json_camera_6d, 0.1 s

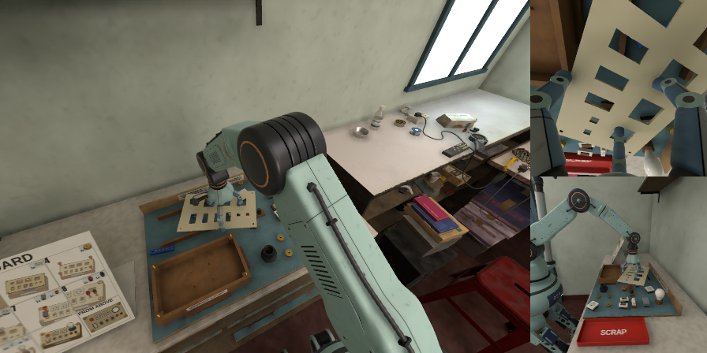R -153 130 783, 0 71 70, -4 -70 71, 115, tips 0 -78 145, 51 30 148, -51 30 148. Base. Camera 732, 0 -71 -70
{"arm": {"position": [-0.153, 0.130, 0.783], "rotation": [-0.999, 0.024, -0.027, -0.036, -0.701, 0.713], "gripper": 0.115, "thumb": [0.000, -0.078, 0.145], "index": [0.051, 0.030, 0.148], "middle": [-0.051, 0.030, 0.148]}, "base": [0.000, 0.000, 0.000]}

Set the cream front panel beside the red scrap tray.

{"arm": {"position": [-0.107, 0.121, 0.778], "rotation": [-0.995, -0.074, 0.072, 0.103, -0.695, 0.712], "gripper": 0.101, "thumb": [0.000, -0.058, 0.149], "index": [0.054, 0.022, 0.148], "middle": [-0.054, 0.022, 0.148]}, "base": [0.000, 0.000, 0.000]}
